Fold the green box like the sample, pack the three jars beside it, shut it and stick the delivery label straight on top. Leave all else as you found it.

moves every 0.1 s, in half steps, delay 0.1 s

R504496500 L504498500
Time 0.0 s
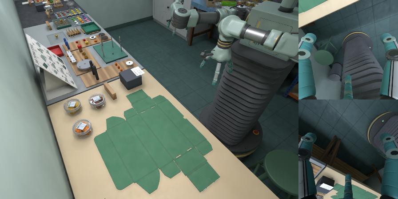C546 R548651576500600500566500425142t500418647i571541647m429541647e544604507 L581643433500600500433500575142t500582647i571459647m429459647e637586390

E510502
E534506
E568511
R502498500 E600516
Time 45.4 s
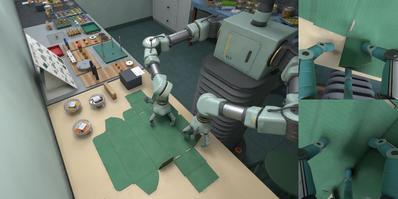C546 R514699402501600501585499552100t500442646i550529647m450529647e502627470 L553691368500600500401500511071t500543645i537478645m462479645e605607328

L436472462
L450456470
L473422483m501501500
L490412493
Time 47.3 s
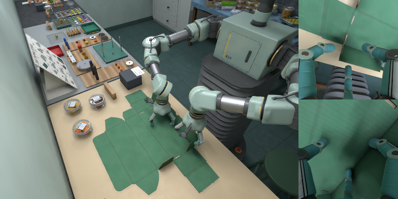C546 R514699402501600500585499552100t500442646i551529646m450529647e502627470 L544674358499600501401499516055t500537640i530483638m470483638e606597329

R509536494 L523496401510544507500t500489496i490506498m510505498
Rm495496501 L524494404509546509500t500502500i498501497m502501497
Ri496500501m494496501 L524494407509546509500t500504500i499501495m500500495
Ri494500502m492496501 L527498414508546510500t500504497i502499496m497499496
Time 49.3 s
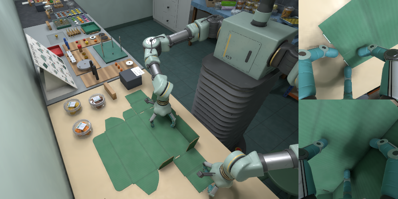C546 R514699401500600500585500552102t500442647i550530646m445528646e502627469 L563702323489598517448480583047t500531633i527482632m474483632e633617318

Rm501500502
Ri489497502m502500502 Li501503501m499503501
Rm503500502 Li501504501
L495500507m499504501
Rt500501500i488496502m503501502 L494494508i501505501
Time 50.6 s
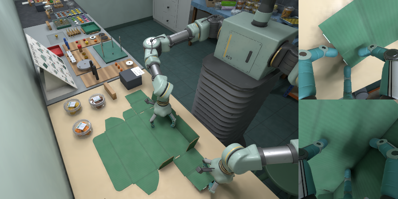C546 R514699401501600501586499552102t500442646i551530647m448528647e502627468 L563697324493599511447486584047t500531633i526482634m473482633e632611318

Ri486494500 L474458540480502486500i502509498
Rm506502501 L472462546478500487500m498509499
R504536508 L480474532489500492500i502510499
R502536511m506503501 L498488506508500503500m498509500
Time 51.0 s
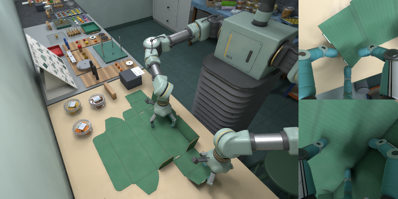C546 R514699401501600500586499551100t500442646i549529646m448528646e502627469 L560689328501600499447502585047t500531633i527483632m473483632e623602321

R501536513i489495501 L516506477527502514500
R498536516 L528522456537500521500m499505502
Ri490495502m507504502 L524536448539500525500i503504501m498504502
Rm508504502 L511548449536500525500i501499501m500498501
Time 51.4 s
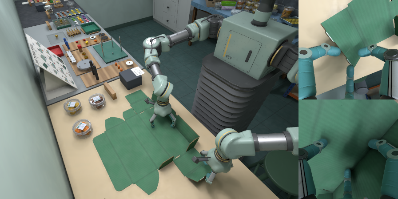C546 R514699401501600500585499552100t500442646i548529646m448528646e502627469 L561689327496600508448491585044t500531633i528491631m472491632e629605319

R498536516i492494502 L496556453533500523500i499494501m502494500
Rm510504501 L486564458532500520500i498493501m502493500
Ri494495502 L484554467527500517500
Ri495495502 L488536479
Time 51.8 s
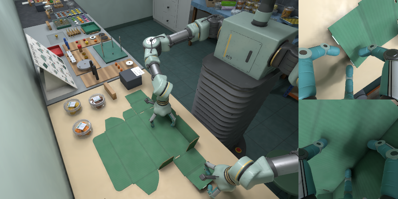C546 R514699401501600500585499552099t500441646i546529646m449530647e502627469 L561698319483594530451465580045t500531633i527486633m473486633e634619318

Ri496495502 L488516499
Ri497495502m507500501 L481504523
Rt500502501i498496502 L474498540
Ri499496502m506498501 L470494550i500499500
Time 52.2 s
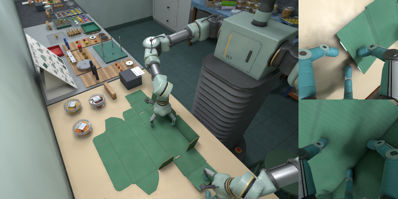C546 R514699401501600501585499552098t500441646i546528646m451532647e502627469 L559701318479591535452459578046t500531633i527485633m473485633e633621318

Ri500496502m505498501 L470476550
Ri501496502 L473450542
Rt500503500i502496502m504497501 L475428539498500499500
Ri503497502 L476416537497500498500
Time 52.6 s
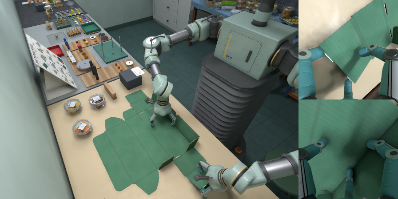C546 R514699401501600501585499552098t500441647i546528647m452532647e502626469 L555697326479591535452460578046t500531633i527484633m473484633e631618318

Rm503496501 L474416543495500497500
Ri504497502m503495501 L471418548493500495500
Ri505497502 L466422555492500494500i500501500
Rt500504501i506498502m502494501 L463428560
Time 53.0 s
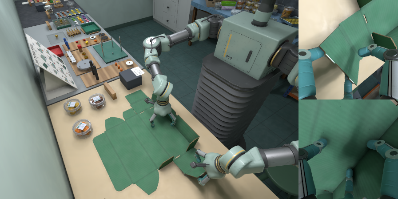C546 R514699401501600501585498552098t500441646i546528647m452532647e502626469 L551686331480592533451462579046t500531633i527484633m473484633e630612318

Ri507498502 L459436564495500497500
Ri508499502m501494501 L456444569e457460516
Rt500505500i509499501m501493501 L453452574
Ri510499501m500493501 L452462579
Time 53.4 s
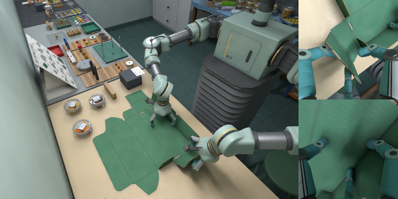C546 R514699401501600501585498552097t500441647i546528647m452531647e502626469 L546675341482594529451465580046t500531633i527484633m473484633e624605320

Ri511500501m500492501 L450472582
Rt500506501 L448482584
Ri512500501m499492501 L455490571i500502500
Ri513501501m499491501 L471494548
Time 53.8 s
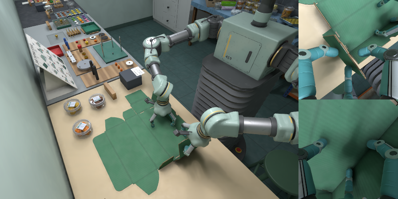C546 R514699401501600501585498552097t500441646i546528647m452531647e502627469 L537670354482594529451466580046t500531633i527484633m473484633e614601325

Ri514501500m498491501 L498500503
Ri515501500 L528504454
R498518510t500506500i516501499 L551514414
R495484511500498500500i517501499 L565526394
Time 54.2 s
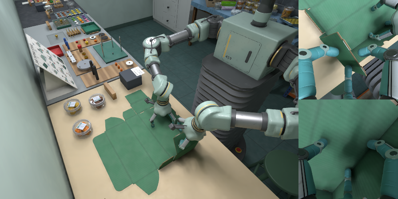C546 R514699401501600501585499552097t500442647i546528647m450527647e502627469 L536670356482594529451466580046t500531633i527486633m473484633e614601324

R491448509 L568532389500498500500i500500499
R489412505499500502500i499501500m501497500 L570532390i500499500
R493386500t500498500i491500501m501503500 L574514391498490496500
R496380499498500503500t500496500i489500501m500505500 L577488390497480490500
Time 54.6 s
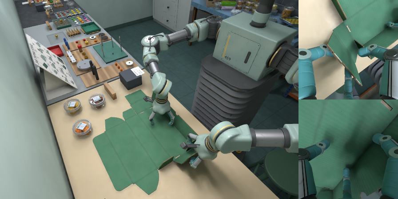C546 R512692402501600501585499552101t500447647i560529646m449523647e500620471 L547675336482594530450465579046t500531633i527485632m473484633e629605319

R497400500t500496500m500505500 L565474408498478489500
R497436500t500497500i496500500 L540474440499484492500
hold
L505494493
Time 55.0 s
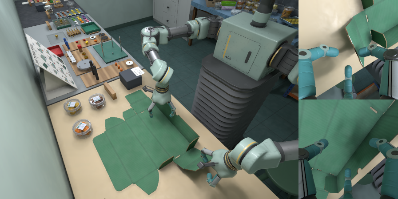C546 R512677402500600500585500552100t500443647i551529647m450528647e500612471 L557672322483595527441468574046t500531633i527485633m473484633e635603318

R499496502
hold
hold
hold
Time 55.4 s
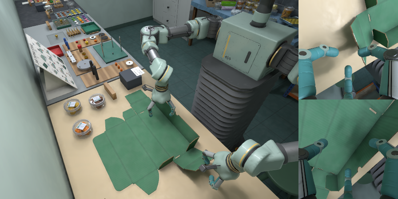C546 R511677401500600500585500552100t500442647i550529647m450528647e500611471 L557672322484595527440469574046t500531633i527485633m473484633e635603318

R499498504 L502496504
L501496506
hold
L501496506
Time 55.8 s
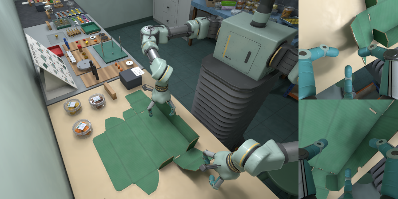C546 R511677402500600500585500552100t500442647i550529647m450528647e500611471 L557672322484595527440469574046t500531633i527485633m473484633e635602318

L502496504
hold
hold
R524480532492500511500t500507500i494496500m506497500 L492478504497486493500
R548468563485498524500t500512500i490494500m509495500 L485460507495472489500
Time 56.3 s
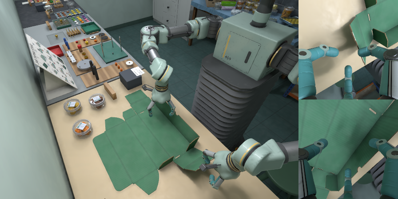C546 R511677402500600500585500552100t500442647i550529647m450528647e500611471 L557672322484595527440469574046t500531633i527485633m473484633e635602318

R569482590480498532500i490494500m509495500 L479442509493462485500
R573512598480500532500t500507500i490494497m510495497 L476438513493456483500
R553546577484500523500t500508495i490494492m510494492 L474440513491456481500
R528564544491500513500t500511491i490494489m511494489 L468446517493454483500e446456521
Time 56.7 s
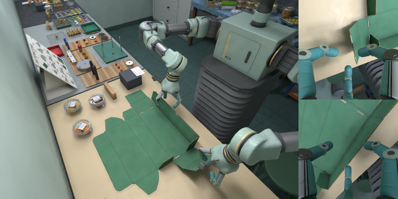C546 R521675414483598490583520552073t500454647i538522645m461522646e498610481 L554664323487597521424477561046t500531633i527485633m473484633e632597319

R504574515t500511488i490494489m511494489 L460458526493454483500e441460525
R493576500t500512490i490495493m510495492e503560502 L452468537493454485500e434468527
R492556497i491495496m509495496 L443482553494454488500e425478530
Rt500505498i493496499 L438490564494454488500e420488534
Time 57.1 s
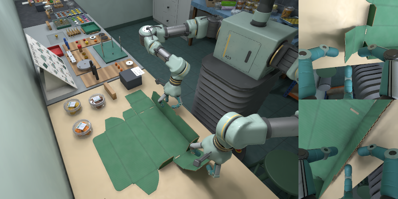C546 R521688417480597488583524551040t500471633i524514633m476514633e498619484 L546658327492599513408487537046t500531633i527485633m473484633e621590324

Rt500503500 L433496570493452490500e414492539
Rt500503500 L432498572493452490500
Rt500495501i497498499m502498499 L430500571494452491500
Rt500505497i491495495m510494495 L430500571494452491500
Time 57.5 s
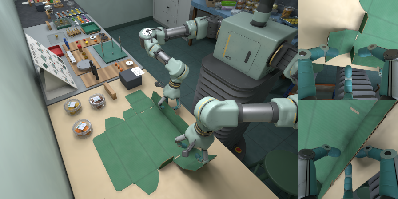C546 R521689417480597488582524551033t500473633i520511633m480512632e498621484 L535657338495600508401494512046t500531633i527485633m473484633e608588330

Rt500504498i498499498m502499498 L431500574493452493500
Rt500509497i495497497m505497497 L432502572493452493500
Rt500501501i505503503m495503503 L433506570492452494500
L434514569493452495500
